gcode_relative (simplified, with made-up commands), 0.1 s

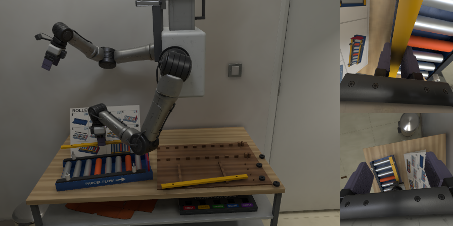R 635 -90 540, 50 0 -87, 0 -100 0, 94. L 422 -32 133, 1 0 -100, -13 99 0, 21. Base. Camera 95 1270 810, -2 -93 -37, -100 4 -3

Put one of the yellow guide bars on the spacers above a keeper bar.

T2 G91 G1 X-0.4 Y0.1 Z-6.1 A0.0 B0.0 C0.2 S14.7
